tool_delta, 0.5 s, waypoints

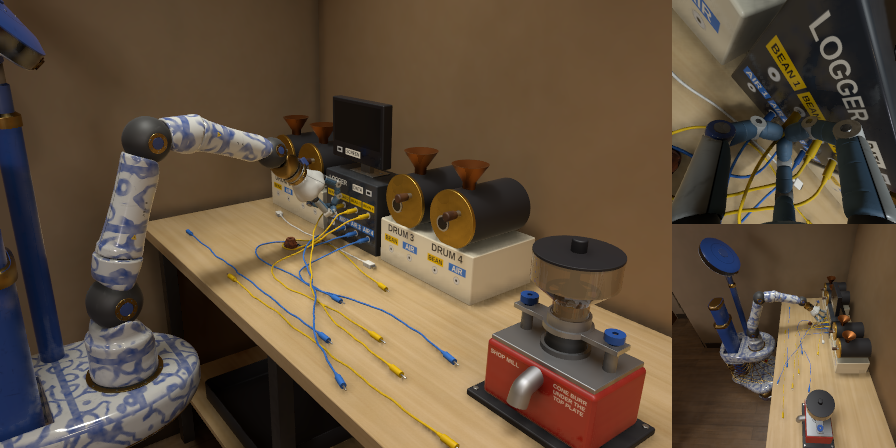R -8 496 1497, 60 69 40, 76 -32 -57, 4, tips 0 -10 132, 9 5 130, -9 5 133. Base. Camera 599, 0 34 94, 100 1 0

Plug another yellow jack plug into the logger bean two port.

R507503505500500500496t500506497i494497496m509495493 B500500500
